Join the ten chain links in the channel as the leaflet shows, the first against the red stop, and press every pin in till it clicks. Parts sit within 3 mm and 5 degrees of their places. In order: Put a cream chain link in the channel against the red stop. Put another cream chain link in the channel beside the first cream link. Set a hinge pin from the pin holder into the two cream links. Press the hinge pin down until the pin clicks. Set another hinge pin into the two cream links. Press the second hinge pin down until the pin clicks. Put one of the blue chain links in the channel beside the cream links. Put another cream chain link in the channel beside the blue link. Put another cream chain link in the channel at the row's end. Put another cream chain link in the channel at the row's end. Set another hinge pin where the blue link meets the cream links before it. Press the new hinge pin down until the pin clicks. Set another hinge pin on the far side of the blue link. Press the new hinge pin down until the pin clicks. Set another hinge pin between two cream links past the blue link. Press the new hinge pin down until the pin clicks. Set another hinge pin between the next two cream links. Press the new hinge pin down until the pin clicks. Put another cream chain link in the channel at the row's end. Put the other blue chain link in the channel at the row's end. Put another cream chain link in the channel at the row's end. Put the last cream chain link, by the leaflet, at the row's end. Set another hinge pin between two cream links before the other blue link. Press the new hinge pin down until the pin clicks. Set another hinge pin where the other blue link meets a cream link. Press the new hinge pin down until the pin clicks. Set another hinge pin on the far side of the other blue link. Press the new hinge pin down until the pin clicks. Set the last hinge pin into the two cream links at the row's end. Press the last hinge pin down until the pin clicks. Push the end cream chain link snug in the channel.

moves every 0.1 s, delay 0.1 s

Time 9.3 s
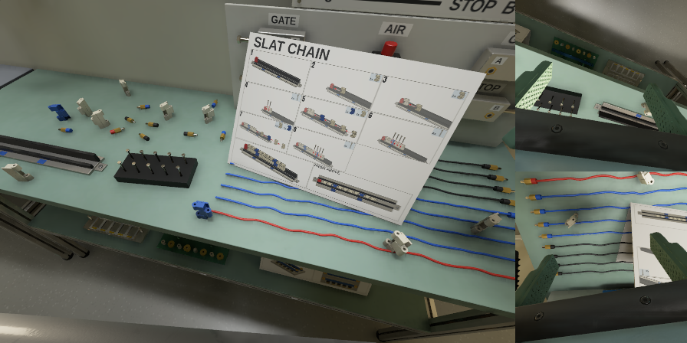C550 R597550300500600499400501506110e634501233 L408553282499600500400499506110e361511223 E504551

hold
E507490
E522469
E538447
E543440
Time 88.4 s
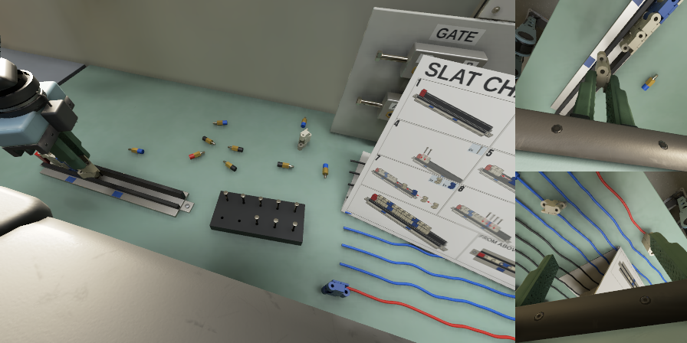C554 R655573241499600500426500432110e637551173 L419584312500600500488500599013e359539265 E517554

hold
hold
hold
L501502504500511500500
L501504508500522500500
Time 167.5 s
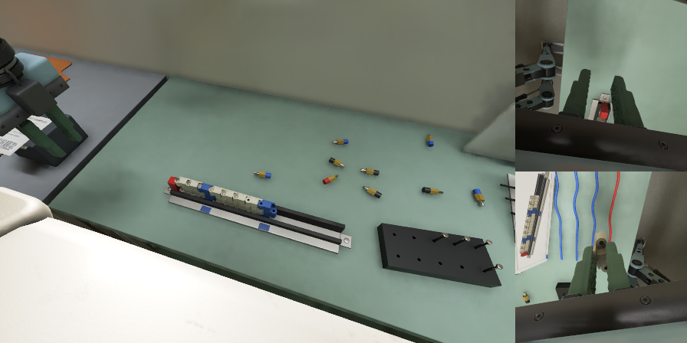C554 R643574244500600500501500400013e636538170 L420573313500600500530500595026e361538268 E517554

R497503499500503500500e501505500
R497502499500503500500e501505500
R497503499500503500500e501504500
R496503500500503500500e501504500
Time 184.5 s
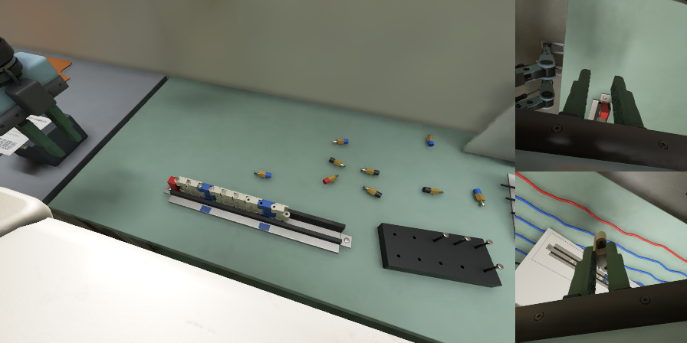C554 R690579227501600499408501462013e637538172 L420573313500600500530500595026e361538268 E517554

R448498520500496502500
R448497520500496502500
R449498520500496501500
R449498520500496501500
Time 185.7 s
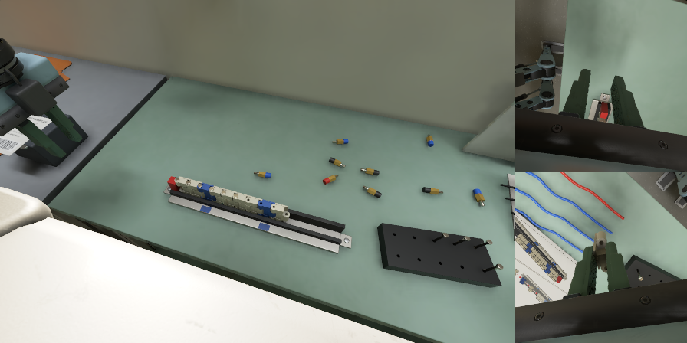C554 R623577253501600500416501446013e639538180 L420573313500600500530500595026e361538268 E517554

R449501520500496501500e506500543
R449501520500496501500e504499547
R449501520500496501500e501501551
R450501520500496500500e497500555
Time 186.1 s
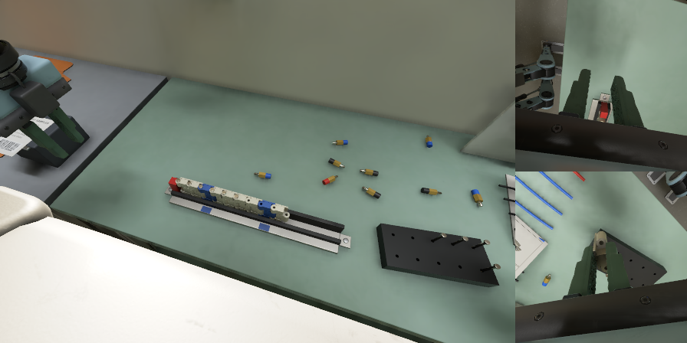C554 R601578262500600500419500441013e642540198 L420574313500600500531500595026e361538268 E517554

R450501520500496500500
R449502521500496501500
R449503520500496501500
R449503520500496501500
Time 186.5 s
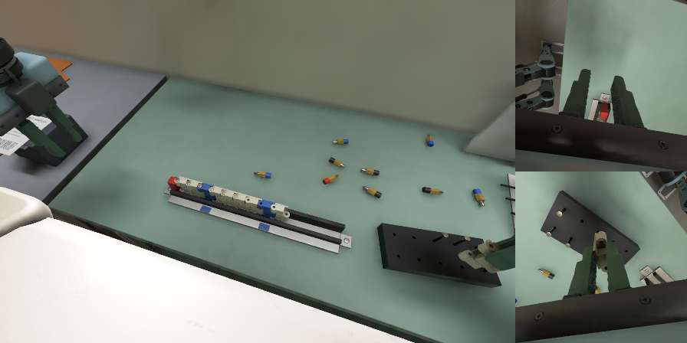C554 R579578270501600500423500436013e638539224 L420573313500600500530500595026e361538268 E517554

R450503520501496501500e473497553
R450504520501496501500
R450504519500496500500
R449504519500496500500
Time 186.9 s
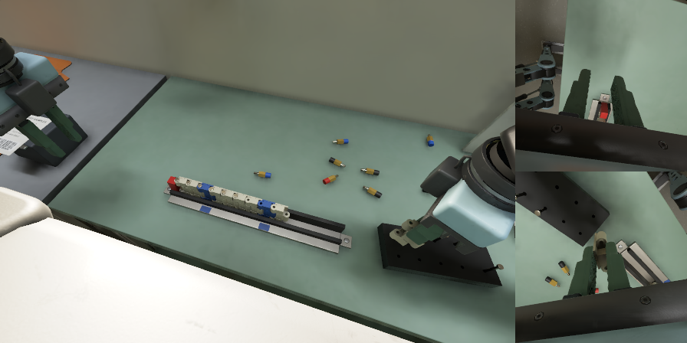C554 R557580279500600500427500432013e626538248 L420573313500600500530500595026e361538268 E517554

R450505520500496500500
R451506520500496501500
R456505517501496501500e462499528
R465504514501497501500e469497520
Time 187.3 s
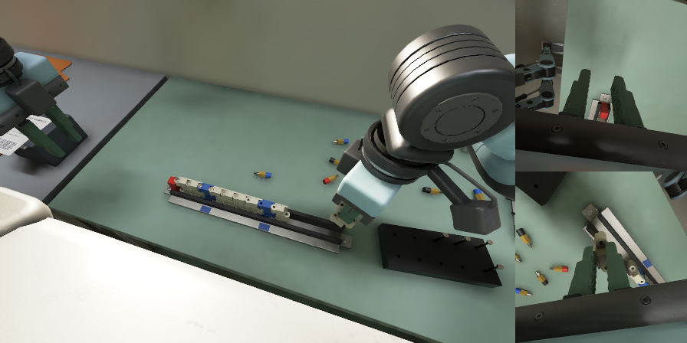C554 R535582287500600499431500428013e608539266 L420573313500600500530500595026e361538268 E517554

R480502508
hold
hold
R501500500
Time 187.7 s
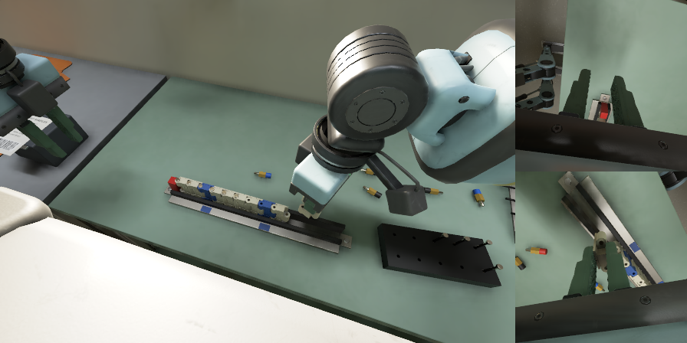C554 R525583291500600500433500426013e599539272 L420573313500600500531500595026e361538268 E517554

R500500500500498500500
R499502500500489499500
R498505500500479499500
R497507500500474500500
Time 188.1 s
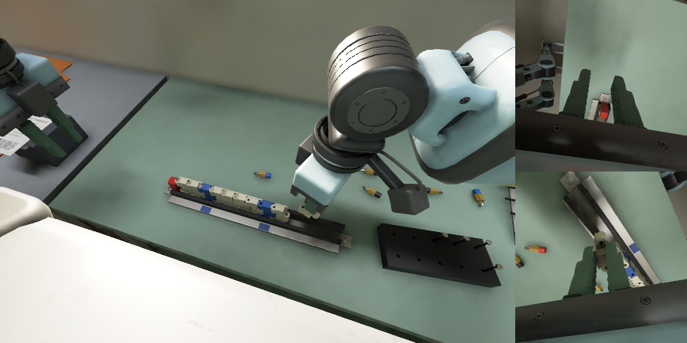C554 R525584291500600500438500421013e599539272 L420573313500600500531500595026e361538268 E517554

R497508500501474500500
R498515500501482500500
R499521501500491500500
R500519502
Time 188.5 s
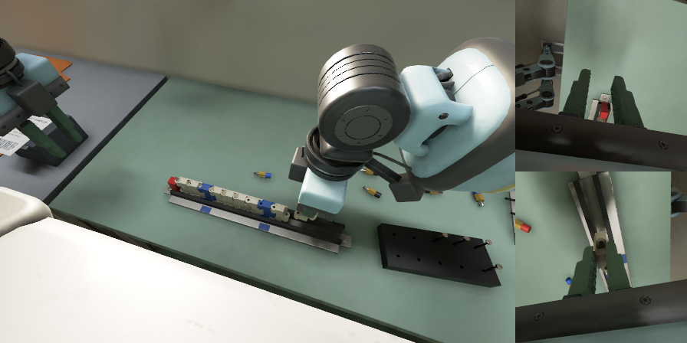C554 R524588291500600500469500405013e598542273 L420573313500600500530500595026e361538268 E517554

R501514503
R501513502
R500515501
R499511502
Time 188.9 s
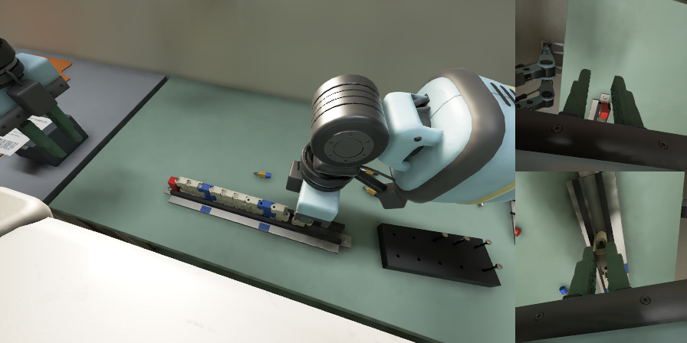C554 R524595292500600500471500404013e598547273 L420573313500600501530500595026e361538268 E517554

R496504502
R493502503
R490502504
R489502504
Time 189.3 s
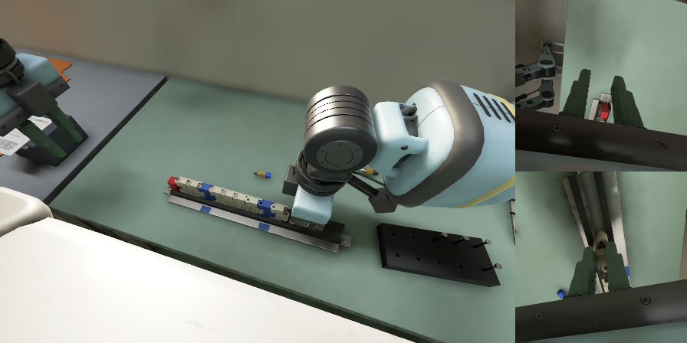C554 R522598292500600500471500404013e597548273 L420573313500600501530500595026e360538269 E517554

R490502504
R494502503
hold
R498502501
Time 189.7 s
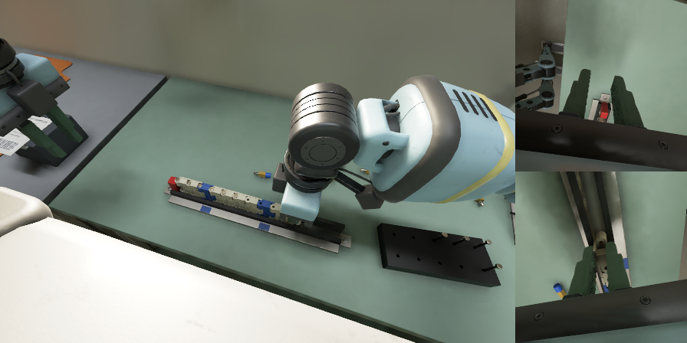C554 R519598293500600500471500404013e593548275 L420573313500600500530500595026e361538269 E517554

hold
R498502501500500500513
hold
hold
hold
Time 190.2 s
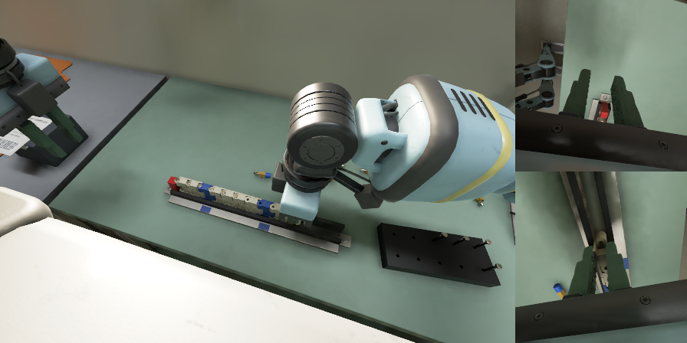C554 R519598293501600500471500404013e593548275 L420573313500600501531500595026e360538269 E517554

hold
hold
R501497500
R506484498500504500500e507488498
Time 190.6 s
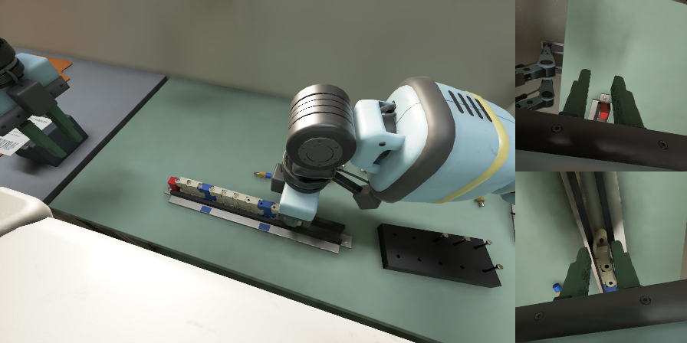C554 R518598293501600500471500404026e593548275 L420573313500600500531500595026e361538268 E517554

R515472496500510500496
R531476491500521500500
R545488486500531500500
R552496484500536500500
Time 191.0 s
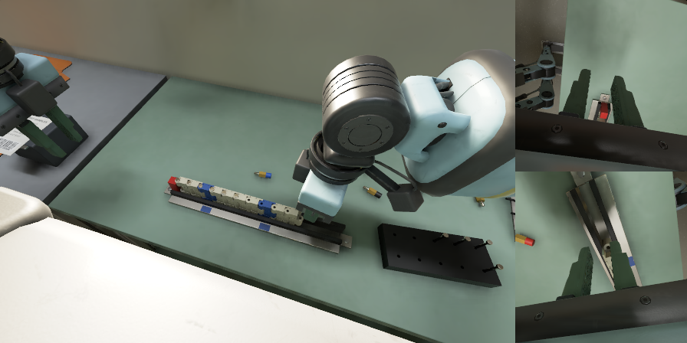C554 R528589290500600500450500413022e600543272 L420573313500600500530500595026e361538268 E517554

R553498484500537500500
R552499484499536500500e542497460
R552500484499536500500e541496455
R552500484500536500500
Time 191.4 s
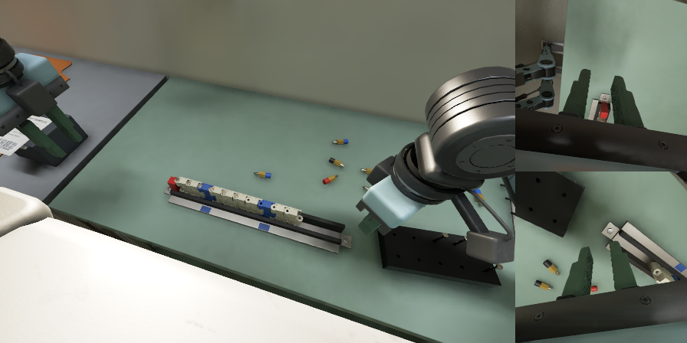C554 R551588284500600500412500453022e619543256 L420573313500600500530500595026e361538268 E517554

R553500484500536500500
R553501485499536500500
R552502485499536500500
R552503484499535500500
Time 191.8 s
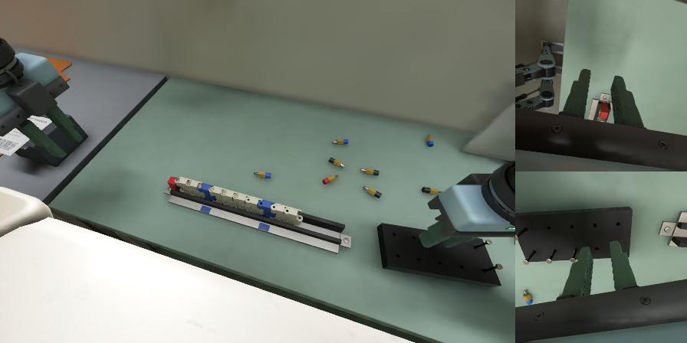C554 R574588277500600500400500506022e634543234 L420573313500600500530500595026e361538268 E517554

R551503484500534499500
R546504486500531499500
R537504489500526500500
R522502494500515500500
